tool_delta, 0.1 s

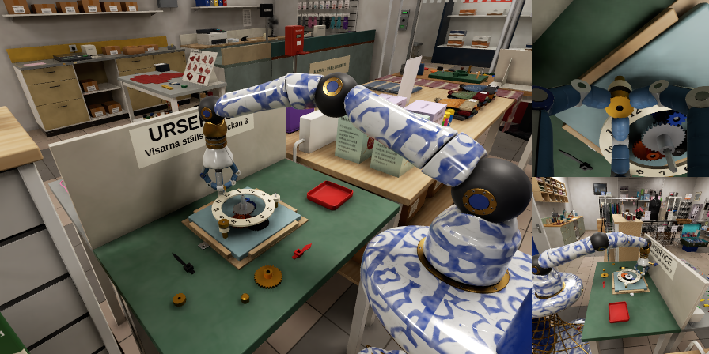R -147 482 773, 0 100 -1, 92 0 -39, 20, tips 0 -18 131, 15 9 132, -15 9 131. Base. Camera 549, -1 49 87, 100 2 0

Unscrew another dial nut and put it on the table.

R500500499500500500485t500503498i494494496m505497496 B500500500
